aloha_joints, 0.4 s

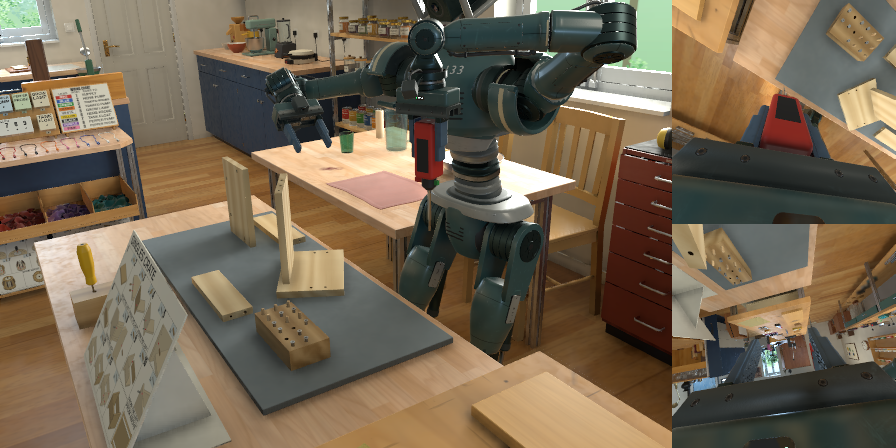R joints 69 59 -60 118 111 -55 -30, 422 -89 385, 13 81 -57, -99 15 0, 66. L joints 142 54 -125 112 -60 90 61, 390 260 425, -1 1 -100, 22 -98 -1, 42. Torso joints 486. Base. Camera 1176 1089 737, -53 -77 -37, -81 58 -5
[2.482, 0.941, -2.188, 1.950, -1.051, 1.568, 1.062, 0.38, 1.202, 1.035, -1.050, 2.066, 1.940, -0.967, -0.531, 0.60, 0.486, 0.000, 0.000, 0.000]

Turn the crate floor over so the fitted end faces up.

[2.484, 0.942, -2.187, 1.950, -1.049, 1.570, 1.062, 0.29, 1.202, 1.035, -1.049, 2.066, 1.940, -0.967, -0.531, 0.60, 0.486, 0.002, 0.013, -0.190]
